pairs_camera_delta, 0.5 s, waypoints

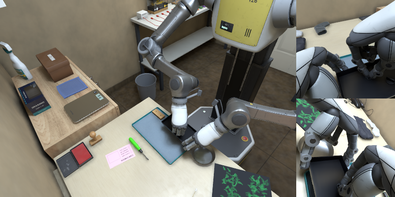R 154 155 843, 8 67 74, -14 74 -65, 0, tips 18 44 133, 18 59 135, 7 48 75, -11 44 66. L 203 183 818, -19 38 91, 77 -52 38, 82, tips 11 -2 134, 26 -100 135, 7 -100 135, -11 -47 60. Base. Camera 777, -8 -71 -70

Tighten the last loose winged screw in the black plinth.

R: position x=+1 y=-1 z=-2 rotation rx=+0.2 ry=+5.0 rz=+6.0 thumb thumb_x=+1 thumb_y=+8 thumb_z=-3 index index_x=+1 index_y=-6 index_z=-2 middle middle_x=+0 middle_y=+0 middle_z=-4 ring ring_x=+0 ring_y=+1 ring_z=-4 | L: position x=+0 y=+0 z=+0 rotation rx=+0.1 ry=+0.0 rz=-0.1 grip=-15 thumb thumb_x=+2 thumb_y=-32 thumb_z=-2 index index_x=-1 index_y=+15 index_z=+1 middle middle_x=+0 middle_y=+15 middle_z=-1 ring ring_x=+0 ring_y=+1 ring_z=+0
